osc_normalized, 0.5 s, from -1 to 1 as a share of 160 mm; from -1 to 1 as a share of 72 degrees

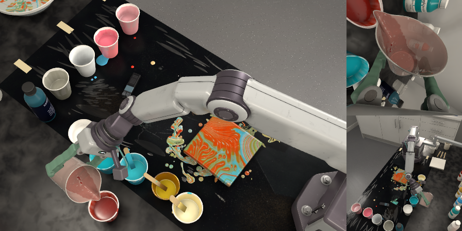R 558 320 144, 33 73 -60, 38 48 79, 75. Camera 219 381 954, 26 -34 -90, -80 -61 0

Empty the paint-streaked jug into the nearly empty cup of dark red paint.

[0.082, -0.079, -0.006, 0.032, 0.315, -0.098, -0.46]
